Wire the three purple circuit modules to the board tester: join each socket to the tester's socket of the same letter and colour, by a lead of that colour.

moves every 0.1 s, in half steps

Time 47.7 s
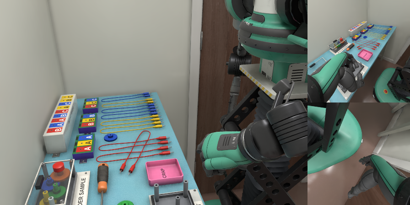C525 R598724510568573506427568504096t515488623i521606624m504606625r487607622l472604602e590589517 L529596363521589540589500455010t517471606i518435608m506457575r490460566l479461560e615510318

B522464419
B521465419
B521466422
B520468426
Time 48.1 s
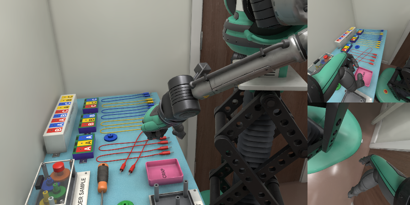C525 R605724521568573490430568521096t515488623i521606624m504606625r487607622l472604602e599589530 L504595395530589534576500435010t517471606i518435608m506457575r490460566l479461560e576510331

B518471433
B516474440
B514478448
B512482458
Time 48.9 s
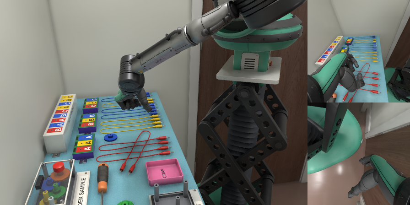C525 R614724531564573476436568535096t515488623i521606624m504606625r487607622l472604602e611589542 L488595429536589527560499420010t517471606i518435608m506457575r490460566l479461560e541510354

hold
hold
hold
hold
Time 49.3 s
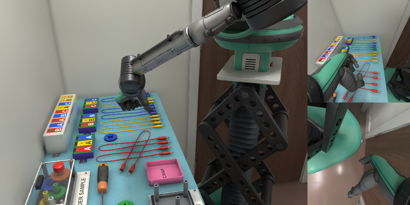C525 R614724530564573476436568535096t515488623i521606624m504606625r487607622l472604602e611589542 L488595428536589527560500420010t517471606i518435608m506457575r490460566l479461560e541510354

E507502
E527506
E557513
E591520
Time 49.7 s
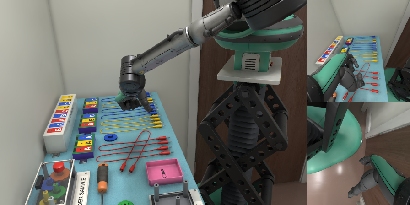C525 R614724530564573476436568536096t515488623i521606624m504606625r487607622l472604602e611589542 L488595428536589527560500420010t517471606i518435608m506457575r490460566l479461560e541510354

E620527
E641531
E652534
E650533
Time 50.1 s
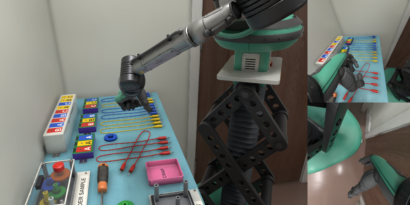C525 R614724531564573476436568535096t515488623i521606624m504606625r487607622l472604602e611589542 L488595428536589527560500420010t517471606i518435608m506457575r490460566l479461560e541510354

E637531
E612525
E579518
hold
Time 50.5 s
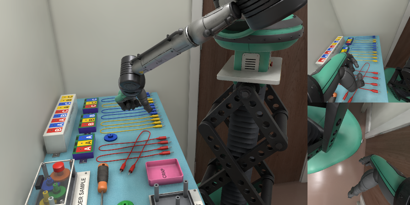C525 R614724531564573476436568535096t515488623i521606624m504606625r487607622l472604602e611589542 L488595428536589527560500420010t517471606i518435608m506457575r490460566l479461560e541510354

hold
hold
hold
hold
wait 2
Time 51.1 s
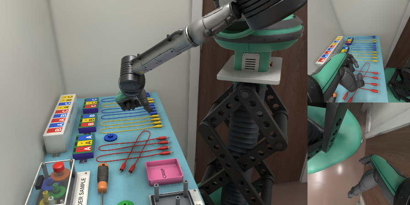C525 R614724531564573476436568535096t515488623i521606624m504606625r487607622l472604602e611589542 L488595428536589527560500420010t517471606i518435608m506457575r490460566l479461560e541510354

L505504514t499505500i499495500
L510512533498504500500t499510500i499490500
L516522555496512498500t498513503i498486503
L519530573492522497500t498516511i498484511
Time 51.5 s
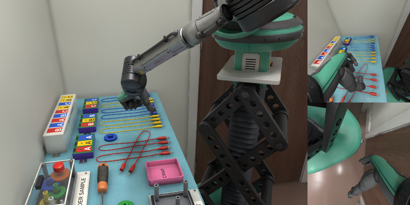C525 R614724530564573476436568536096t515488623i521606624m504606625r487607622l472604602e611589542 L490598434538589524557498418024t516480607i516425609m506457575r490460566l479461560e536511355

L522544590488532495500t499515516i499486515
L526558598484538493500t500509512
L524570594484540495500
L521576582486540495500i500500501
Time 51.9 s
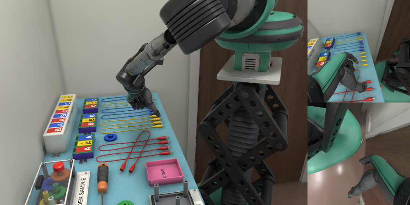C525 R614724530564573476436568535096t515488623i521606624m504606625r487607622l472604602e611589542 L495608451545589507537489408046t515495622i515411623m506457575r490460566l479461560e513523363

L516574557488534497500t500501501
L510564535490526497500
L505546516494514500500
L502532506498506500500
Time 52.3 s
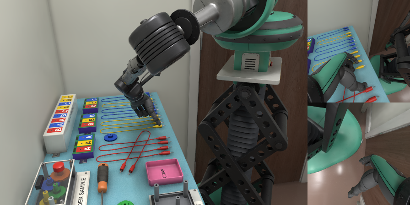C525 R614724531564573476436568535096t515488623i521606624m504606625r487607622l472604602e611589542 L498623461548587489514479403047t515495624i515411624m506457575r490460566l479461560e500534375

L500516500
L500504500
hold
hold
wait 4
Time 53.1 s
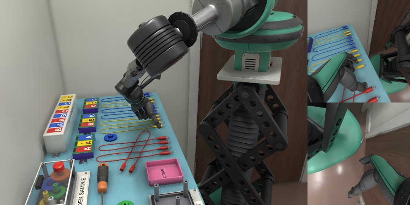C525 R614724531564573476436568535096t515488623i521606624m504606625r487607622l472604602e611589542 L498626461547587488514480403047t515496624i515411624m506457575r490460566l479461560e500535376

hold
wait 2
L500512498
L500522498
L502524498e493506510
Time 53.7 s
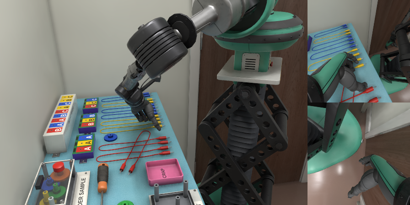C525 R614724531564573476436568535096t515488623i521606624m504606625r487607622l472604602e611589542 L498628461548587488514480403047t515496624i515411624m506457575r490460566l479461560e499536377

L502520498
L501512490
L503504480
L504498466
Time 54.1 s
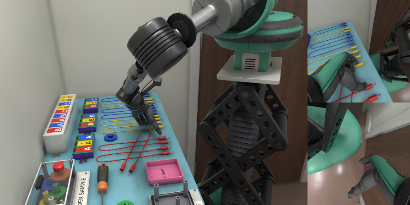C525 R614724531564573476436568535096t515488623i521606624m504606625r487607622l472604602e611589542 L498631459547587488514480403047t515496624i515411624m506457575r490460566l479461560e499536377

L505498456
L505500450
L505498456
L503490478
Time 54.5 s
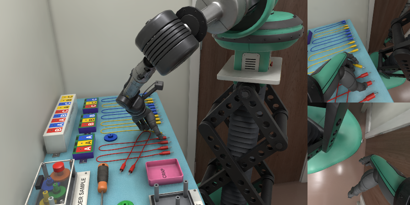C525 R614724530564573476436568535096t515488623i521606624m504606625r487607622l472604602e611589542 L499630449547587489514480403047t515496624i515411624m506457575r490460566l479461560e504533371

L499480508
L493476550498500500500
L489478581
L486486589
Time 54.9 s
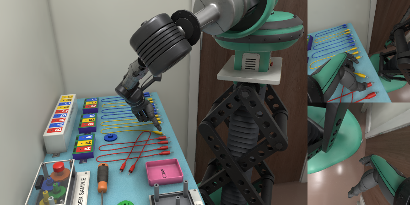C525 R614724530564573476436568535096t515488623i521606624m504606625r487607622l472604602e611589542 L498626460547587488514479403047t515496624i515411624m506457575r490460566l479461560e501534374

L489494575
L493498544e476510530
hold
L500500500
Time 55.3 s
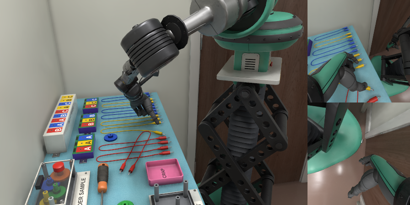C525 R614724531564573476436568535096t515488623i521606624m504606625r487607622l472604602e611589542 L496626468548587488514479403047t515496624i515411624m506457575r490460566l479461560e496537381

hold
hold
hold
L500510500
L502522500
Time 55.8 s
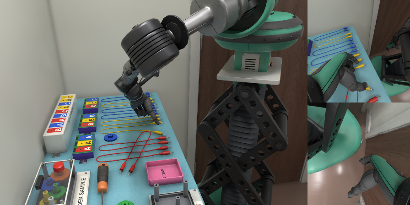C525 R614724531564573476436568535096t515488623i521606624m504606625r487607622l472604602e611589542 L496626468547587488514479403047t515496624i515411624m506457575r490460566l479461560e496538381

L502526498
L502520498
L500510494
L503504490
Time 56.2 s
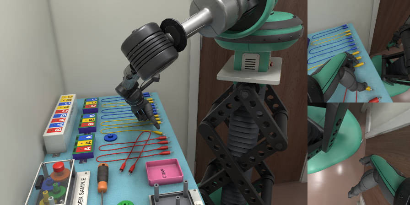C525 R614724531564573476436568535096t515488623i521606624m504606625r487607622l472604602e611589542 L497631468547587488514479403047t515496624i515411624m506457575r490460566l479461560e495539382

L503500482
L503500478
hold
L500500494
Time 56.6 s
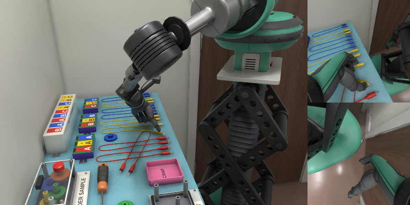C525 R614724530564573476436568535096t515488623i521606624m504606625r487607622l472604602e611589542 L497631464547587488514479403047t515496624i515411624m506457575r490460566l479461560e497538380

hold
L500498500
L500500502t500499498i500503496
L500504506t500496492i500505492
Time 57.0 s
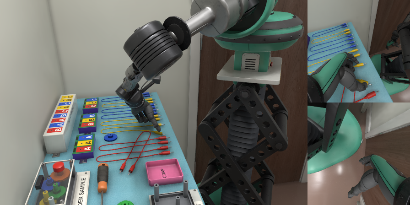C525 R614724531564573476436568535096t515488623i521606624m504606625r487607622l472604602e611589542 L497631464547587488514479403046t516495623i515412623m506457575r490460566l479461560e497538380

L501510512i500504492
L501512514t499496493i500504493
L501510512502500500500t500494491i500504492
L501510508506500500500t501494492i501504493
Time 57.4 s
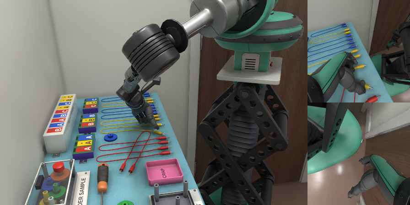C525 R614724531564573476436568535096t515488623i521606624m504606625r487607622l472604602e611589542 L497633466547587488514479403037t515490615i515419613m506457575r490460566l479461560e496540382

L502512506510500503500t501495494i501504496
L502512506510500503500t500496497i500505499
L501508508510500503500t500496499i500504500
L501506508512500501500t501495499i501505500
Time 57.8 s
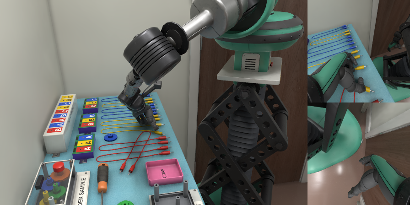C525 R614724530564573476436568535096t515488623i521606624m504606625r487607622l472604602e611589542 L498635468546589494514486402026t516482607i516425608m506457575r490460566l479461560e497542382

L499506508512500501500t501495500i501505500
L500506506512498501500i501505500
L499506508512498503500t500498500i500505500
L499506508512500503500i500505500
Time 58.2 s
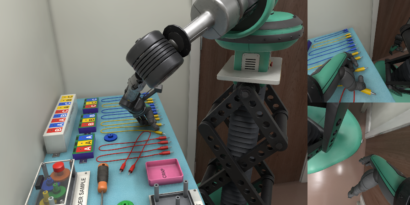C525 R614724531564573476436568535096t515488623i521606624m504606625r487607622l472604602e611589542 L497636470545589502515495401019t519478607i517432608m506457575r490460566l479461560e498544381

L500508506510500501500t498497500i500505500
L500508502508500501500t498496500i501505500
Lt499496500i501505500
Lt500496500i501505500
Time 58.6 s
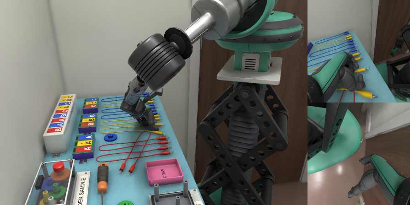C525 R614724530564573476436568535096t515488623i521606624m504606625r487607622l472604602e611589542 L497637471544589507515500401012t518474607i518438608m506457575r490460566l479461560e499545381

Lt499496500i500505500
Lt499496500i500505500
Lt499496500i500505500
Lt500496500i501505500
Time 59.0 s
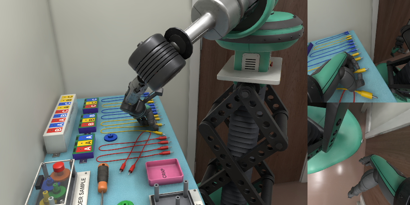C525 R614724531564573476436568535096t515488623i521606624m504606625r487607622l472604602e611589542 L497637471544589507515500401004t518469606i518444608m506457574r490460566l479461560e499545381

Lt500496500i501505500
Lt500499499i501502498m500500499
Lt500496498i501504497m500500497r500500498l500500498
Lt500494496i501506495r500500497l501500497
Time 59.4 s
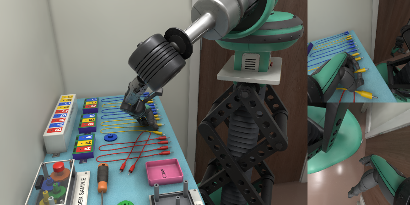C525 R614724531564573476436568535096t515488623i521606624m504606625r487607622l472604602e611589542 L497637471544589507515500401002t518468606i519445608m506457574r490460566l479461560e499545381

L502500500t500495498i501506497m500500497r500500497
L502498500m500500497r500500497l501499497
L500488500t500499499i500503498m500500497r500500497
L500476500500500502500t500500499m500500497r500500497l500500498
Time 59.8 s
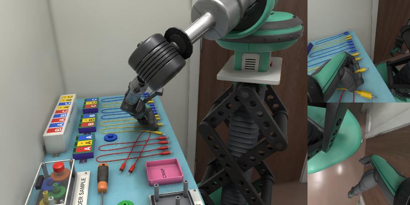C525 R614724531564573476436568535096t515488623i521606624m504606625r487607622l472604602e611589542 L498636471545589507515500401001t518466607i519445608m506457569r490460561l479460555e499545381

L494460502499502512500i500503498m500500497l500500498
L490446501499502520500r500499498l500499498
L478434503500502530500t500498499m500499498
L466428504499502540500
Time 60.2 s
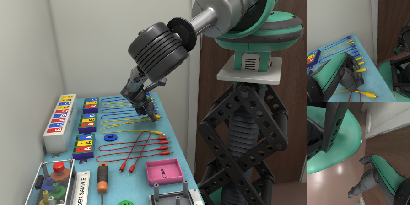C525 R614724531564573476436568535096t515488623i521606624m504606625r487607622l472604602e611589542 L496628471535593506514501401002t518467606i519445608m506457566r490459559l479459553e500538376

L450428505499502546500t500498498r499499499
L435434506499502550500
L423444507499504552500t499500499r500499500
L417452509499504552500
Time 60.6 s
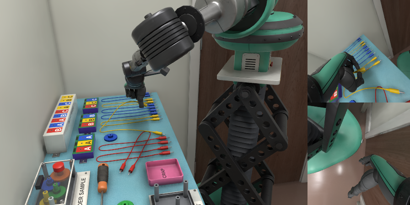C525 R614724531564573476436568535096t515488623i521606624m504606625r487607622l472604602e611589542 L481613473497600505510505401002t518467606i519445608m506456565r490458558l479459553e502531372

L411462508499502552500e496492502
L409472506499502552500t500499499m500500501e494498506
L409480506499504552500t500498499e491504509
L407488506499504552500t500497498i500504498m500500499r500500499
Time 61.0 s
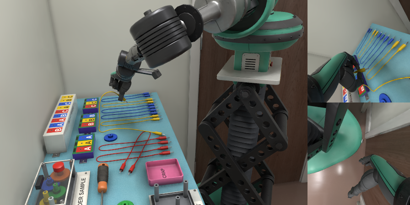C525 R614724530564573476436568535096t515488623i521606624m504606625r487607622l472604602e611589542 L460606474461592504506507400002t518467606i519445608m506456566r490458558l479459553e501531373

L405494508499502552500t500497498m500500498r500499498l500500499
L405502508499502552500t500496498i501505497m500499498
L405512506501502552500i501506497m500499498l500499499
L407522506501504552500t500496497l500499499
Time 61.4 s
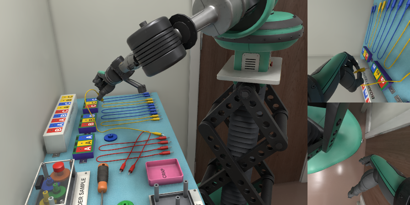C525 R614724530564573476436568535096t515488623i521606624m504606625r487607622l472604602e611589542 L439605476430572504502507400001t518466606i519445608m506455564r490457557l478459552e499537377

L422536505499504548500t500494497i501508496r499500499
L440548504499502542500
L464552500500500532500
L484548499499500522500
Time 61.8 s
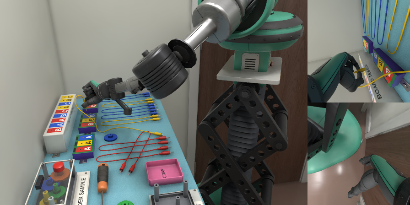C525 R614724531564573476436568535096t515488623i521606624m504606625r487607622l472604602e611589542 L425613477413548506497507400001t518466606i519445608m506455563r490457556l478458551e502552383

L494536498499500514500e515538515
L500526498t500495498i501507497
L500514500t500498498i501505498
L500506500m500501501r500500501l501501501
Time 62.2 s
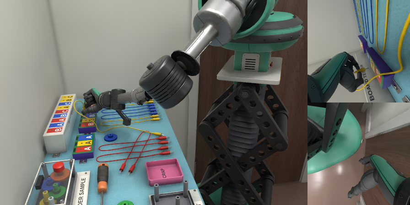C525 R614724531564573476436568535096t515488623i521606624m504606625r487607622l472604602e611589542 L424618476410543505497506400001t518466607i519445608m506455563r489457556l478458551e504558385

Lm500501502
Lt500498499r500501502l501501501
Lm500500502l500500501
hold
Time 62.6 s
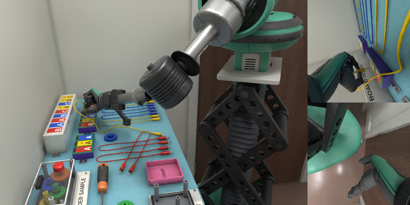C525 R614724531564573476436568535096t515488623i521606624m504606625r487607622l472604602e611589542 L424618476410543505497506400001t518466607i519445608m506456565r490458558l478459552e504558385

hold
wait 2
L500498500
L500496500
hold
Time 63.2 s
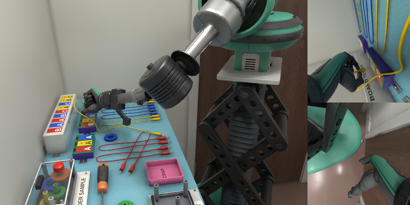C525 R614724531564573476436568535096t515488623i521606624m504606625r487607622l472604602e611589542 L424618476410543505497506400001t518466607i519445608m506456566r490458558l478459553e504558385

hold
hold
L500506498
L502512498
L502512498
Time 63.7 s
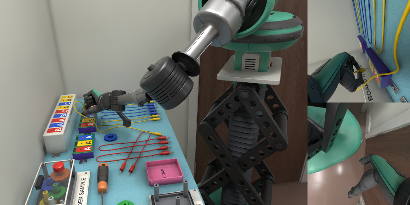C525 R614724531564573476436568535096t515488623i521606624m504606625r487607622l472604602e611589542 L424619476410543505497506400001t518466607i519445608m506456566r490458558l478459553e504558385

L502508500
L500508500
L500510500
L500508498
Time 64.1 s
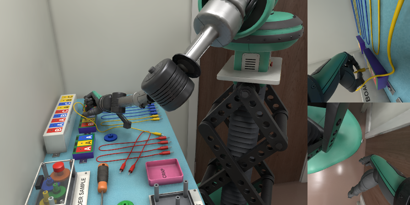C525 R614724531564573476436568535096t515488623i521606624m504606625r487607622l472604602e611589542 L424621476410543505497506400001t518466607i519445608m506456566r490458558l478459553e505560386

hold
hold
hold
hold
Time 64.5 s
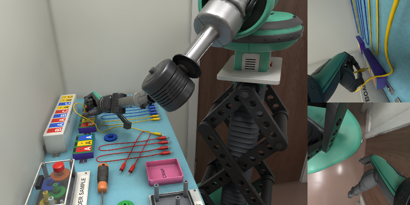C525 R614724531564573476436568535096t515488623i521606624m504606625r487607622l472604602e611589542 L424622476410543505497506400001t518466607i519445608m506456566r490458558l478459553e505560386

L500506500t500495497i502507496m500500501r500500501l501500501
L500514500t500491495i502511494m500501500r500499500l501500500
L502518498t500489494i502512493m500500499r500499499l500500499
L502522496t501487493i501515491m500499498r500499498
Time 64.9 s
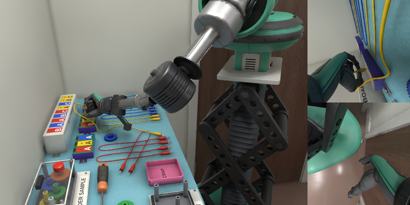C525 R614724531564573476436568535096t515488623i521606624m504606625r487607622l472604602e611589542 L424623476410543506497506400000t517466606i520445609m506456566r490458558l478459553e506562387

L500524496t502485491i502517489m500499498l500499498
L500526496t503483490i504518487r500500498
L502530496t504481488i504520485m500500499
L502528496t504479487i505522483m500500499
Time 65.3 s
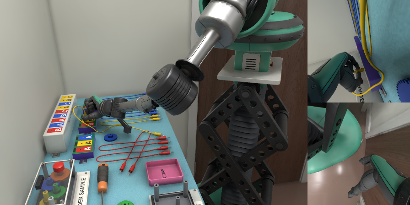C525 R614724530564573476436568535096t515488623i521606624m504606625r487607622l472604602e611589542 L424626476409542506497507400000t516465606i519445608m506455563r490457556l478458551e507564388

L502528496t505478485i506523482
Lt505478486
Lr500499500
L502524496
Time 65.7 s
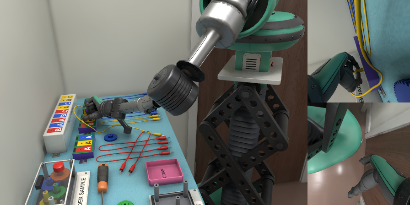C525 R614724530564573476436568535096t515488623i521606624m504606625r487607622l472604602e611589542 L424626476409542506497507400000t514464605i519445609m506455563r490457556l478458551e507564389

hold
hold
hold
L502516498
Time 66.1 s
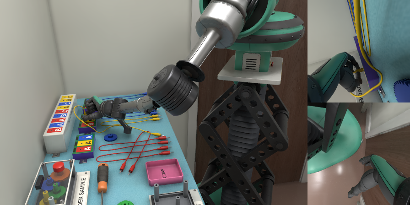C525 R614724531564573476436568535096t515488623i521606624m504606625r487607622l472604602e611589542 L424626476409542506497507400000t514464605i518445609m506455563r490457556l478458551e507564388

L502508498
L502500500
L502496500
L502496500
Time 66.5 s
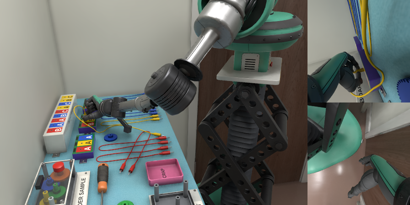C525 R614724531564573476436568535096t515488623i521606624m504606625r487607622l472604602e611589542 L424626476410543505497506400000t515465606i519445609m506455563r490457556l478458551e507563388

hold
Lt505480486i505521483
Li505522483
Lt503483489i504518487
Lt501494497i501507496
Lt500501500i499500500
Li500499500
